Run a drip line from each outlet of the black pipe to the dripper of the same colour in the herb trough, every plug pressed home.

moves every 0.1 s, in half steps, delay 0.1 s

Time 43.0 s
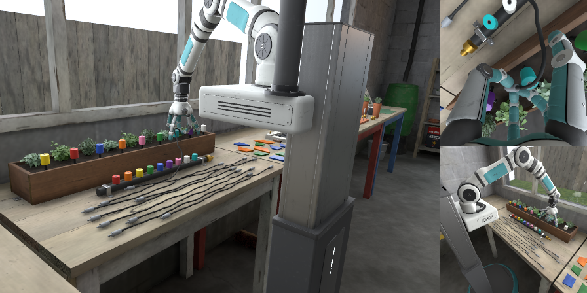C515 R458583612500600499421500561010t500486632i589471645m507509631r493511633l411471645e498451549

R507454497500500502500r501493496
R519434483490500508500
R535432462481500515500t500506496r500494497
R550454438476500520500t500505497m498497498r503496497
R561484422474500520500t500506496m497497497
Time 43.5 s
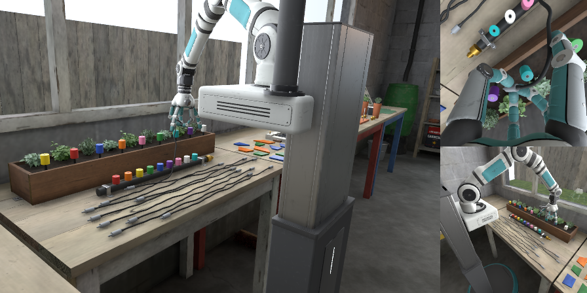C515 R461572609494600493421500561010t500487633i589471645m507510632r493510632l411471645e503442547

R562514418472500519500m497496497r503495496
R554534428472500519500
R534556457472500519500
R515572482472500519500
R505574497474500522500
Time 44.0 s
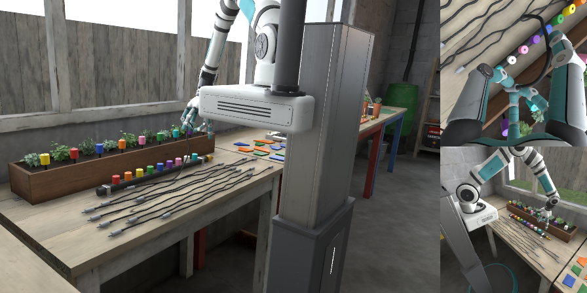C515 R474576590477592470421500561009t500487633i589471645m507510632r493511632l411471645e513439550

R502562500476500520500
R504544501479500516500
R504530499483500513500
R502514498490500508500
R500504498
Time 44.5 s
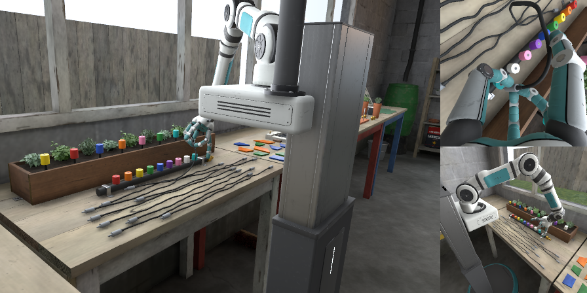C515 R474591590463579451421500561009t500487633i589471645m507510632r493511632l411471645e516460562

hold
hold
hold
hold
R501508494495500503500t500507495r503494496
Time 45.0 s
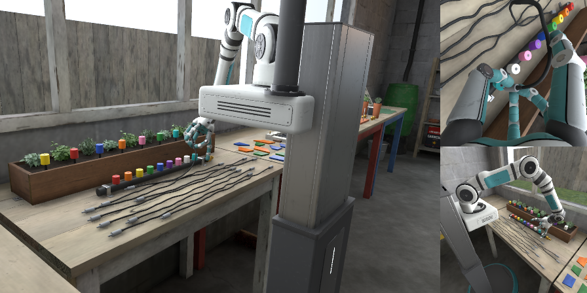C515 R474592590462578450420500561009t500487633i589471645m507510632r493511632l411471645e516462563

R501516492491500504500
R501516496493502505500
R500510500498502502500
R500508498
R501506496
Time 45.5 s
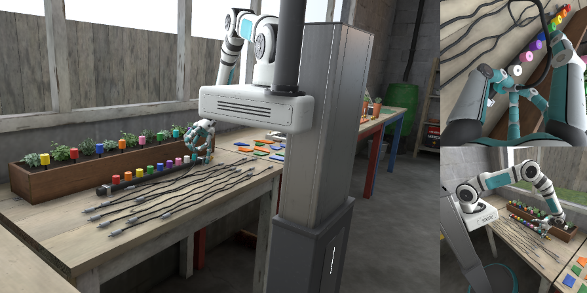C515 R474595589460574447421501561009t500487632i589471645m507510632r493511632l411471645e517466564

R502504498502500498500
R504500501507500495500t500506496r503494496
R506500503509500494500t500507495
R505498505509500494500
R505498505507500495500
